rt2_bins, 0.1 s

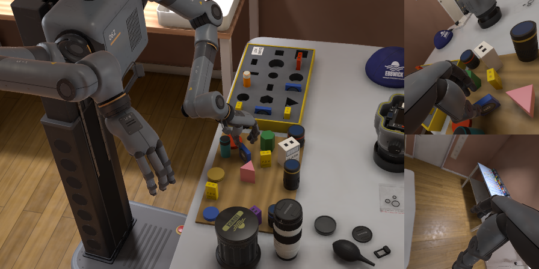R 421 -477 600, -1 0 -100, 87 -50 -1, 96, tips 17 -13 122, 29 106 123, 6 107 125, -18 107 121. L 420 131 101, 0 0 -100, -66 -75 0, 27, tips 17 -25 123, 25 -68 125, 6 -69 125, -13 -40 67. Base. Camera 895 -1243 1517, -30 66 -69, 93 35 -7

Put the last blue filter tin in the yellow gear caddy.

0 128 128 128 128 128 128 0 128 128 128 128 128 128 128 128 128 128 128 128 128 127 128 128 128 128 183 128 128 128 128 128 128 128 128 128 128 128 128 128 128 128
